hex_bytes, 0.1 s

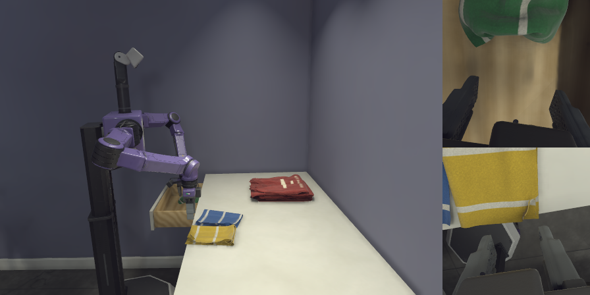R -147 533 1161, 0 100 0, -2 0 -100, 50. L -248 695 1808, 3 98 19, 98 1 -20, 82. Base. Camera 1456, -1 21 98, 100 3 0

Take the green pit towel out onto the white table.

80080080080080080076B8847708167FC7A683027A800800800
